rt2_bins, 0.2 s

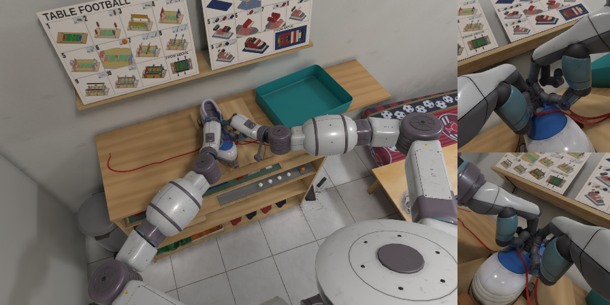R 850 6 867, 49 32 -82, 74 36 58, 0, tips 25 50 133, 31 63 135, 9 56 79. L 870 46 869, 58 -33 -74, -74 16 -65, 0, tips 29 -55 99, 26 -60 154, 8 -54 93. Base. Camera 176 271 1826, 51 -20 -84, -37 -93 0

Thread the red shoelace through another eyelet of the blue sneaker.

0 128 128 128 128 128 128 255 128 128 128 128 128 128 128 128 128 128 128 128 128 128 128 255 128 128 128 128 128 128 128 128 128 128 128 128
